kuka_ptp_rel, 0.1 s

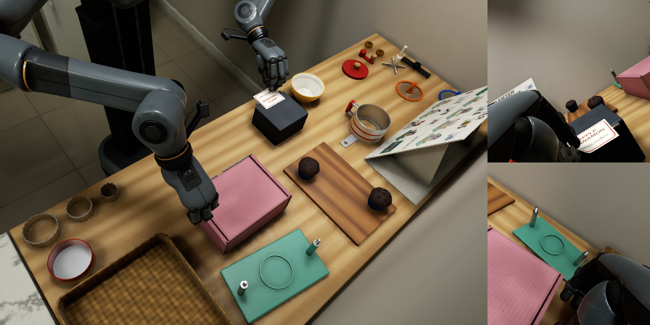R joints 35 79 -38 105 68 -66 48, 595 -369 165, -18 14 -97, 96 -20 -21, 26, tips 17 26 124, 25 68 125, 6 68 125, -14 68 121. L joints 54 70 -105 127 -40 -58 128, 476 86 92, 48 -24 -84, -83 17 -53, 0, tips 17 -39 124, 24 -54 125, 6 -55 125, -13 -52 121. Torso joints 727. Base. Camera 819 -636 819, -26 51 -82, 78 62 13

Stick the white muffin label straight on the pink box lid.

R: PTP_REL {A1 -0.04, A2 0.06, A3 0.03, A4 0.09, A5 0.00, A6 0.02, A7 0.05}
R: GRIP(25.5)
L: PTP_REL {A1 0.21, A2 -0.13, A3 0.06, A4 0.27, A5 1.05, A6 -0.19, A7 -0.58}
L: SET_thumb({thumb_x 1.0, thumb_y -7.2, thumb_z -3.0})
L: SET_index({index_x -0.5, index_y 4.3, index_z -2.0})
L: SET_middle({middle_x 0.0, middle_y 2.1, middle_z -1.3})
